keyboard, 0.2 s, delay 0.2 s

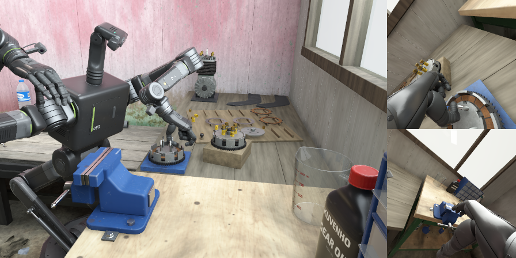R -368 238 819, 30 94 -17, 82 -34 -46, 96, tips 15 -12 123, 21 106 124, 4 106 125, -13 107 122, -28 104 102. L -36 469 1089, 2 100 6, -99 2 11, 17, tips 17 -24 107, 17 -69 108, 7 -43 70, -10 -41 61, -22 -40 56. Base. Camera 541, 1 34 94, 100 -2 0

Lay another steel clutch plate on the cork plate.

L> r2 s1 ring 0 0 2 little 0 0 2
